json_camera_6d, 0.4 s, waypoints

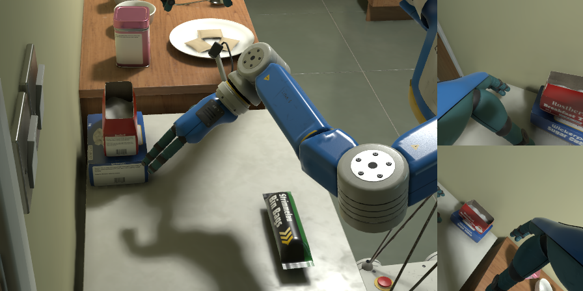R -40 -277 1408, -2 81 58, -99 8 -15, 96, tips 15 -12 123, 21 106 124, 4 106 125. L -88 3 1300, -51 48 72, 53 -48 70, 96, tips 15 12 123, 21 -105 124, 4 -106 125. Camera 862, 3 -81 -58
{"right": {"position": [-0.040, -0.277, 1.408], "rotation": [0.165, 0.579, -0.799, -0.986, 0.077, -0.148], "gripper": 0.096, "thumb": [0.015, -0.012, 0.123], "index": [0.021, 0.106, 0.124], "middle": [0.004, 0.106, 0.125]}, "left": {"position": [-0.088, 0.003, 1.300], "rotation": [-0.676, -0.737, 0.007, 0.530, -0.480, 0.699], "gripper": 0.096, "thumb": [0.015, 0.012, 0.123], "index": [0.021, -0.105, 0.124], "middle": [0.004, -0.106, 0.125]}}

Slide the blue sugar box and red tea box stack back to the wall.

{"right": {"position": [-0.041, -0.277, 1.409], "rotation": [0.165, 0.580, -0.798, -0.986, 0.076, -0.149], "gripper": 0.096, "thumb": [0.015, -0.012, 0.123], "index": [0.021, 0.106, 0.124], "middle": [0.004, 0.106, 0.125]}, "left": {"position": [-0.066, -0.010, 1.275], "rotation": [-0.679, -0.734, 0.010, 0.530, -0.481, 0.699], "gripper": 0.096, "thumb": [0.015, 0.012, 0.123], "index": [0.021, -0.106, 0.124], "middle": [0.004, -0.106, 0.125]}}
